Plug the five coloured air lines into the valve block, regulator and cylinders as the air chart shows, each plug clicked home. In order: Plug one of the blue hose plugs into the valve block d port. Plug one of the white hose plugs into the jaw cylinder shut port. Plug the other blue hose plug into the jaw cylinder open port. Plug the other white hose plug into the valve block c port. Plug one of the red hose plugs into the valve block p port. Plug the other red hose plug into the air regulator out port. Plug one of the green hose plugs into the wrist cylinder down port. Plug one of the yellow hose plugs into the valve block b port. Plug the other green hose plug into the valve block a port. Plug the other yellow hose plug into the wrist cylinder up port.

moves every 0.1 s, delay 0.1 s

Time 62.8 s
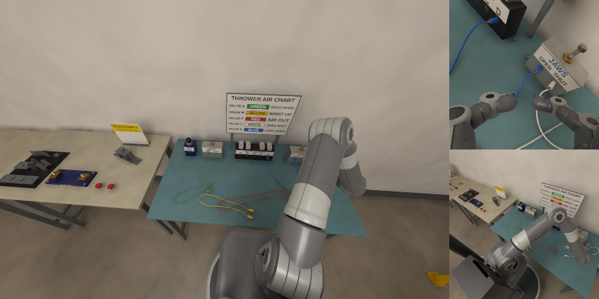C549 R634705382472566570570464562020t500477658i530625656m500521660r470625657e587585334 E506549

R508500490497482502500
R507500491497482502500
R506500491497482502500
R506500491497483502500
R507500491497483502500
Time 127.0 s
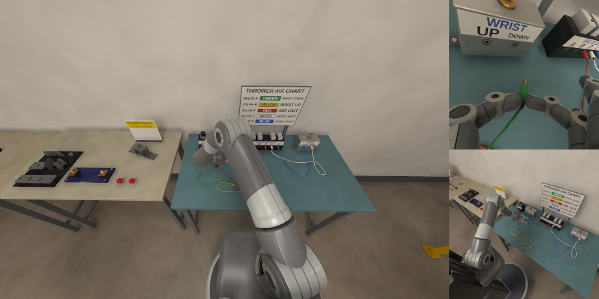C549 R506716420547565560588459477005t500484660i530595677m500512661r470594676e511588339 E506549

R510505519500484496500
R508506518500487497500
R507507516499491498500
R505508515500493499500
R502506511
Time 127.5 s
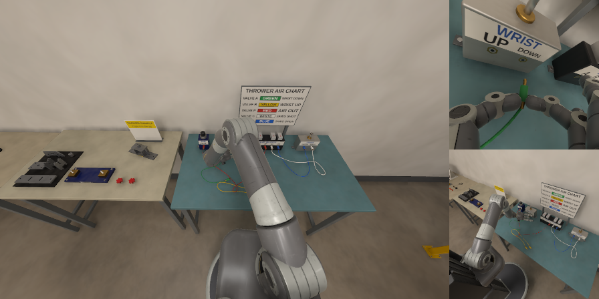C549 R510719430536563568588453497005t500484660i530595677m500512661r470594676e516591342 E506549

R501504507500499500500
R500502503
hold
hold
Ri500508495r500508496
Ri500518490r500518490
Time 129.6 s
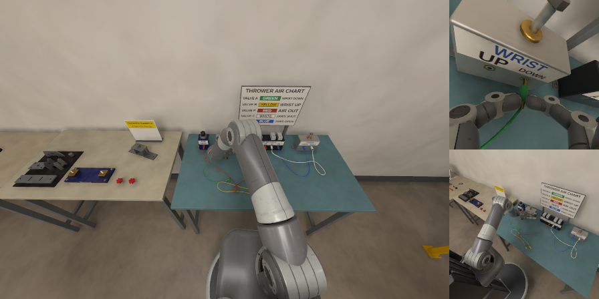C549 R511720440531565569588453505005t500484660i530626656m500512661r470625657e520594344 E506549

R502499509502503500500
R502498511502504500500
R504498512502503500500
R504497514
R504497515
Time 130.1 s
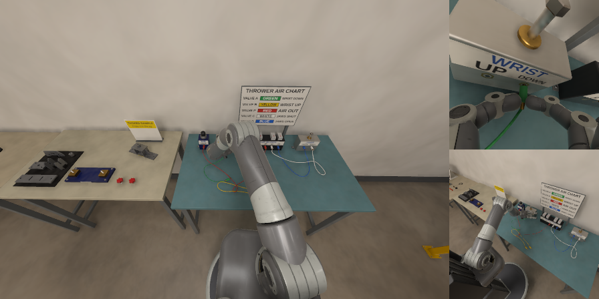C549 R511720444534564569588453500005t500484660i530626656m500512661r470625657e519597346 E506549

R504499512
R504498511
hold
hold
hold
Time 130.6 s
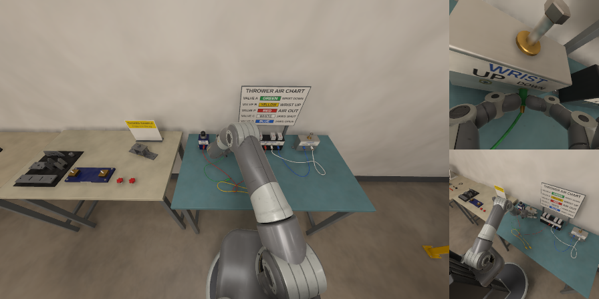C549 R511720445534564569589454500005t500483660i530626656m500512661r470625657e519597346 E506549

R503498506
R503498503
R501499501e502501501
R500499499
R501499498
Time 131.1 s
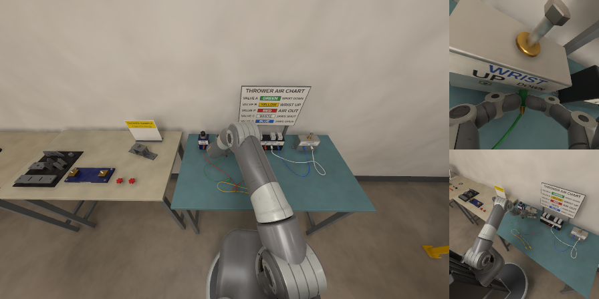C549 R511720445534564569588453500005t500483660i530626656m500512661r470625657e519597345 E506549

R501499497
hold
R500500498
hold
hold
Rt500512492m500482489r500501499
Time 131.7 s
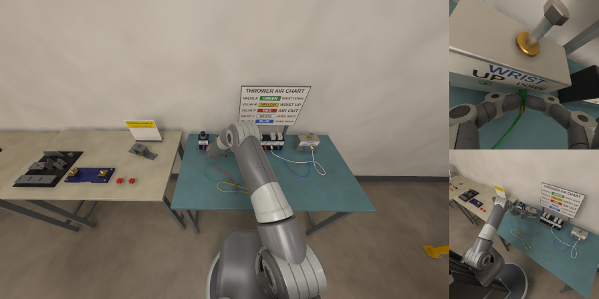C549 R511720444534563570588453499005t500483660i530626656m500512661r470625657e519597345 E506549

R500500499t500500499m500499500r500501500
Rt500498500m500501500r500501500
Rt500497500m500503500
R500500499t500496500m500505500
Rt500493499m500508499r500499501
Ri500499501m500507499
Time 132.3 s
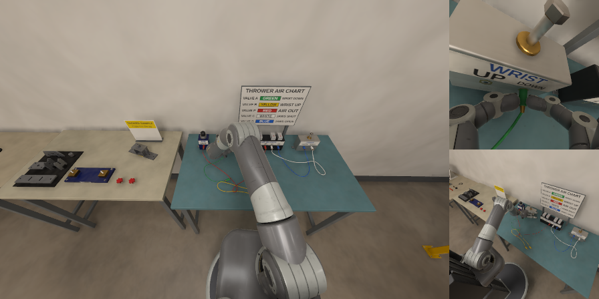C549 R511720444534563569588453499011t500480660i530626656m500515662r470626656e519597345 E506549

Rt500497498
Rt500500499
Rt500501499
R500498498
R498495495
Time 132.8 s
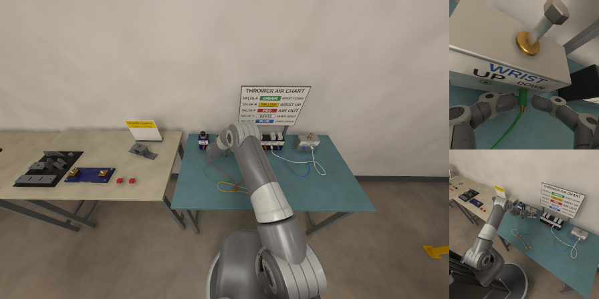C549 R511719444534563569588453499020t500477658i530625656m500521661r470625657e519597345 E506549

R496492491
R496489487500502500500
R498486482500505501500
R501486478500508501500
R507486475500511502500
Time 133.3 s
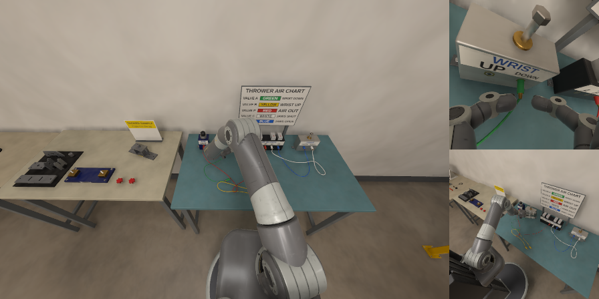C549 R510713436538564567589454493020t500477658i530625656m500521661r470625657e517589342 E506549

R511486473500515502500
R513486471500517503500
R514487470500518503500
R516488471500519503500
R516491471501519503500
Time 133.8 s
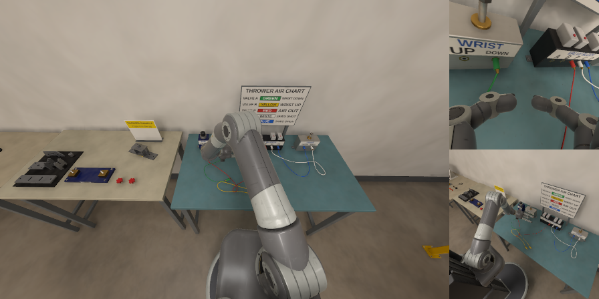C549 R517706419552566554585461465020t500477658i530625656m500521661r470625657e516579337 E506549

R515495471501519502500
R515497471501519502500
R516499470502519502500
R516500470502518502500e500496498
R515500471502518502500e502497499
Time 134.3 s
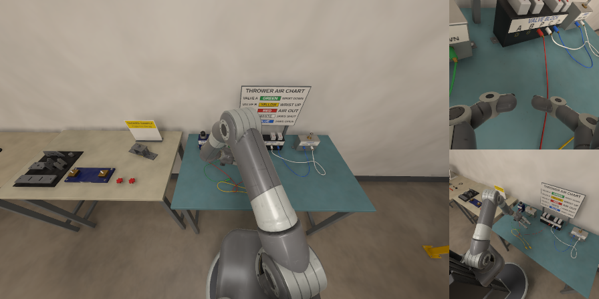C549 R526704402564567536570467437020t500477658i530625656m500521661r470625657e514575334 E506549

R516500471502519502500
R516500471502519502500
R516500471502519502500
R516500471502518502500
R516500471501518502500
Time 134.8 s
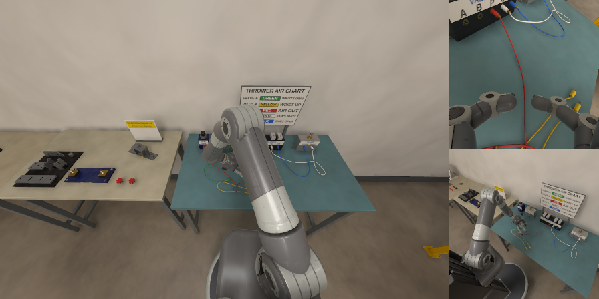C549 R535704386570569516546474415020t500477658i530625656m500521661r470625657e515572332 E506549

R516502471502519502500
R517503471502519502500
R517505470502519502500
R516507470503518501500
R516509471503518501500
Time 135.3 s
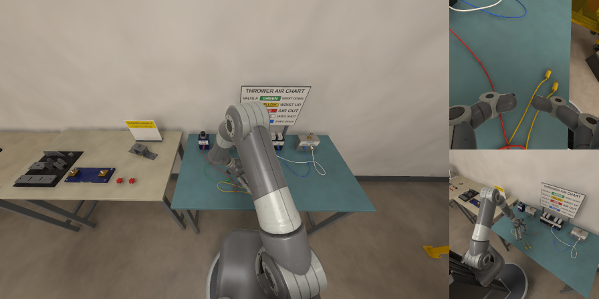C549 R544706369570572495514480403020t500477658i530625656m500521661r470625657e518570331 E506549

R516510472503518501500
R515509475502516500500
R512508478501513500500
R508505485501510501500
R506503490501506501500
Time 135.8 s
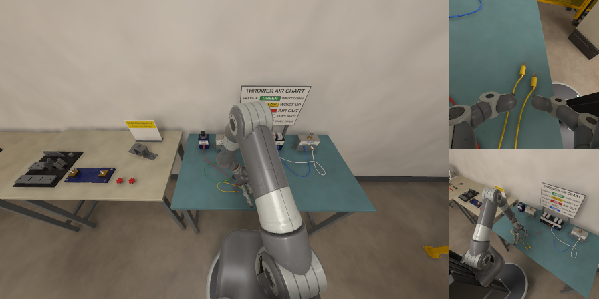C549 R551711356565573480487485402020t500477658i530625656m500521661r470625657e521570333 E506549

R503502495501503500500
hold
hold
hold
R504503499
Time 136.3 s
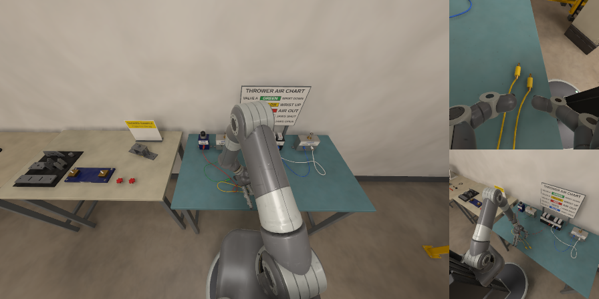C549 R552711354565573479484486402020t500477658i530625656m500521661r470625657e521570333 E506549

R509507499499501500500
R515514499
R520519499500502500500
R524521497500502500500
R524522498500502501500
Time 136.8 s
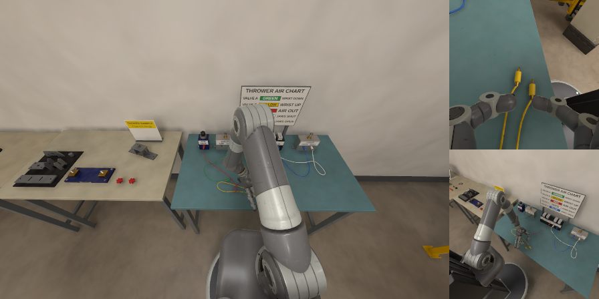C549 R561720353564573476482484403020t500477658i530625656m500521661r470625657e524576338 E506549

R523521498
R520519498501501500500
R514516498501501500500
R509512498
R506508499500500500500
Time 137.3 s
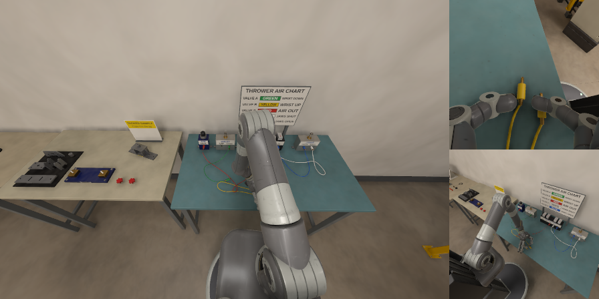C549 R570730352564573475479484403020t500477658i530625656m500521661r470625657e528584343 E506549

R504504499
hold
hold
R500500500
hold
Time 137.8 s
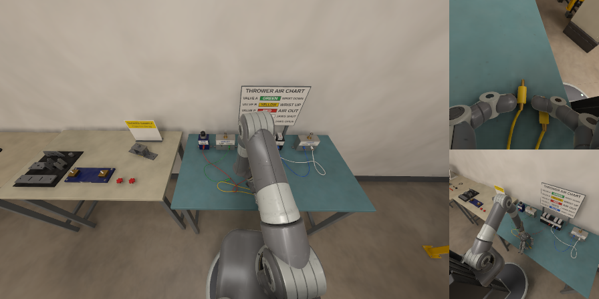C549 R571731352564573475479485403020t500477658i530625656m500521661r470625657e528585343 E506549

hold
hold
R499501500t500504500m500495500
R498501500t500505500
Rm500495500
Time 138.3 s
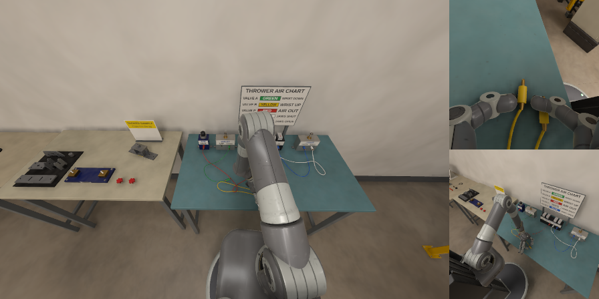C549 R571731352564573475479484403014t500480658i530625656m500517660r470625657e528585343 E506549

Rt500504500m500495500
Rt500503500m500495500
Rt500504500m500495500
Rt500504500m500495500
Rt500503498i500499501m500494497
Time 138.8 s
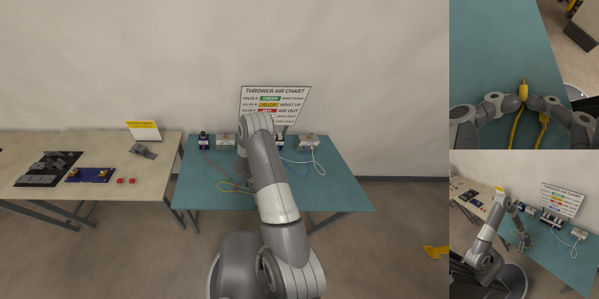C549 R571731352564573475479485403006t500483659i530625656m500513661r470625657e528585343 E506549

Rt500509493i500496504m500482488r500496503
Rt500516488i500492507m500473479r500493506
Rt500519487i500491507m500470477r500492506
R500497500t500520487i500492507m500469477r500492506
R500493500i500492506r500492506
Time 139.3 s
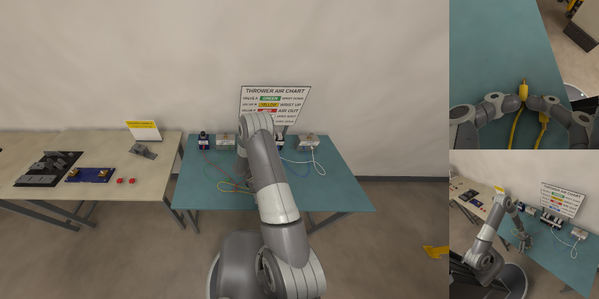C549 R571731352564573475479484403006t500483659i530616664m500512661r470616664e528585343 E506549

R500488502500499500500t500520486i500492505r500492505
R500484506499496500500i500492505r500492505
R500483511498493500500i500493505r500492505
R499483516498490500500i500492505r500492505
R499485521497486500500i500495503r500492505
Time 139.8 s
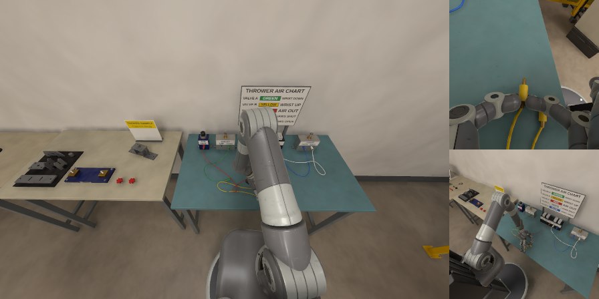C549 R570722357566573480489482402005t500483659i530605672m500512661r470604672e528578340 E506549

R499486525497483500500i500500499r500492504
R499488526497483500500i500500499
R499489526497483499500i500498501
R500492526497482499500i500494503r500497501e502496498
R499494526497482499500
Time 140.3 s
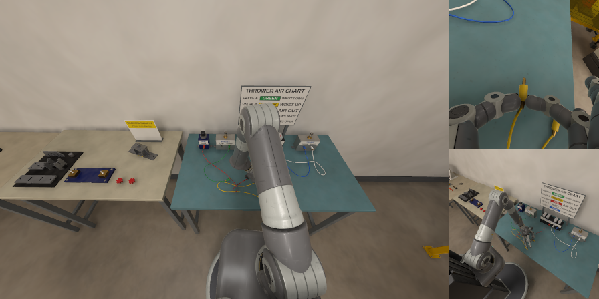C549 R570716372570571498522476406005t500483659i530600674m500512661r470596676e529575338 E506549

R500497526498483499500
R499499526498483498500i500497501
R500500526498482498500
R500500526498482498500
R500500525498482498500
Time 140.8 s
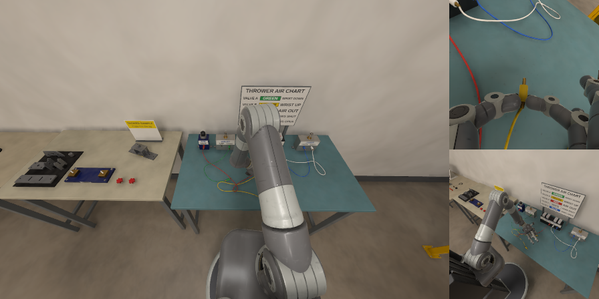C549 R570715387570570518551470420005t500483659i530595676m500512661r470594676e528576338 E506549

R500500525498482498500
R500500525498483498500
R501500526498483498500
R501500526498482498500
R501500526498482499500
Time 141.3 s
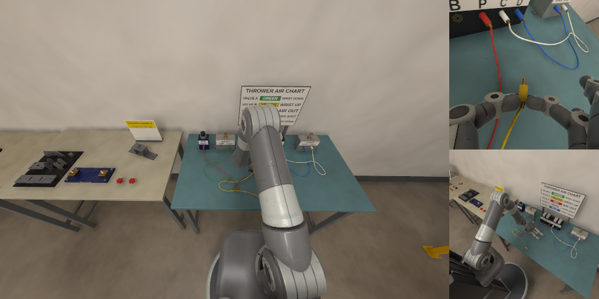C549 R569715402563568537573463443005t500483659i530595676m500512661r470594676e530577339 E506549

R501500525498482499500e512501503
R501501524498482498500e513502503
R501502522499482498500e512503503
R500503521499482498500e512503503
R501503520500483497500e515504504
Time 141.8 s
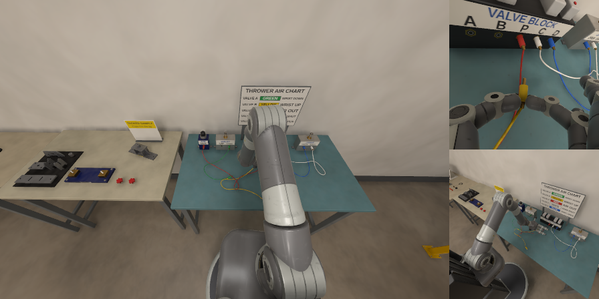C549 R569716416551567554586458472005t500483659i530595676m500512661r470594676e536578341 E506549

R501503519500483497500e517505504
R501504519500484498500e518505504
R501505519500486499500
R501507518500490499500
R501507516500493499500
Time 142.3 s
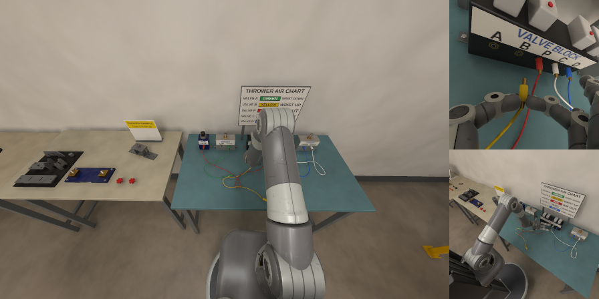C549 R569719427538566565588453496005t500483659i530595676m500512661r470594676e543582344 E506549

R501505512
R501504507
R501502503
R500500501
hold
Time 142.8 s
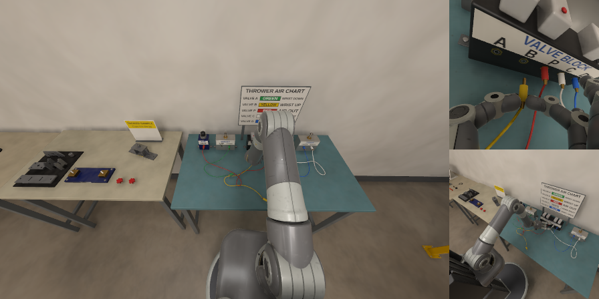C549 R569721431536566566588453499005t500483659i530595676m500512661r470594676e544585345 E506549

hold
Ri500508496r500508496
Ri500518490r500518490
Ri500518489r500518490
Ri500517488r500517489
Ri500515488r500515488
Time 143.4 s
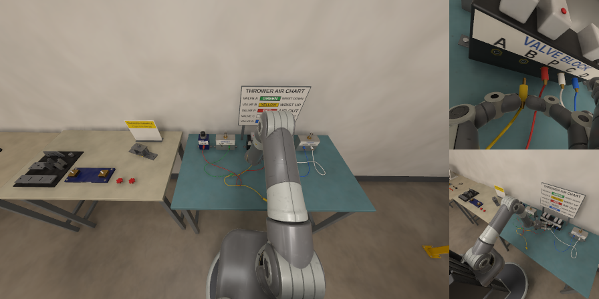C549 R569721431536565567588453499005t500483659i530612667m500512661r470611667e544585345 E506549

Ri500511492r500513489
hold
Ri500503497r500504497
hold
hold
